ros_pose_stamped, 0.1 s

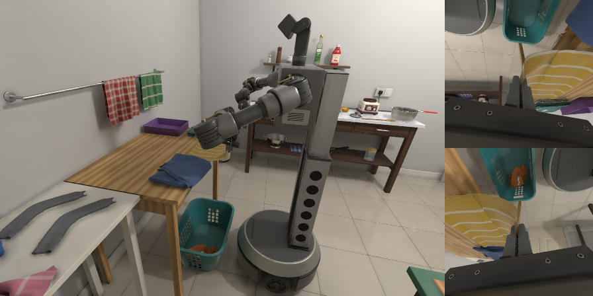R 363 -159 179, 20 47 -86, -98 2 -21, 2. L 368 59 179, 18 -47 -86, 98 -2 21, 2. Base. Camera 177 1171 714, 18 -89 -42, -98 -21 2
right_pose: {position: {x: 0.3633, y: -0.1592, z: 0.1788}, orientation: {x: -0.694, y: 0.670, z: 0.095, w: 0.246}}
right_gripper: {position: 0.0019}
left_pose: {position: {x: 0.3683, y: 0.0595, z: 0.1788}, orientation: {x: 0.706, y: 0.659, z: -0.099, w: 0.240}}
left_gripper: {position: 0.0019}
base: {forward: 0.0000, left: 0.0000, turn_left: 0.000}

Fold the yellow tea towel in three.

right_pose: {position: {x: 0.3805, y: -0.1600, z: 0.1978}, orientation: {x: -0.690, y: 0.678, z: 0.117, w: 0.223}}
right_gripper: {position: 0.0002}
left_pose: {position: {x: 0.3853, y: 0.0592, z: 0.1981}, orientation: {x: 0.702, y: 0.667, z: -0.124, w: 0.217}}
left_gripper: {position: 0.0003}
